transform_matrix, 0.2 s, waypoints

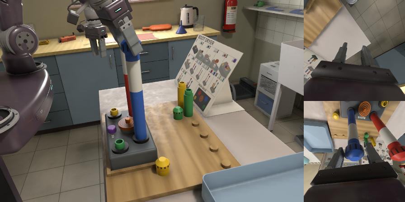R 406 -74 385, 36 12 -93, -31 95 0, 66. L 318 399 253, 0 0 -100, -64 77 0, 43. Base. Camera 333 -693 538, 17 87 -46, 97 -23 -7
right matrix: -0.881 -0.309 0.359 0.406 -0.286 0.951 0.116 -0.074 -0.377 -0.001 -0.926 0.385; gripper: 0.066
left matrix: -0.772 -0.636 -0.002 0.318 -0.636 0.772 0.003 0.399 0.000 0.004 -1.000 0.253; gripper: 0.043
base: 0.000 0.000 0.000

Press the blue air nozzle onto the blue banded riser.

right matrix: -0.881 -0.309 0.357 0.408 -0.288 0.951 0.113 -0.074 -0.375 -0.003 -0.927 0.383; gripper: 0.069
left matrix: -0.772 -0.635 -0.003 0.319 -0.635 0.772 0.004 0.399 0.000 0.005 -1.000 0.253
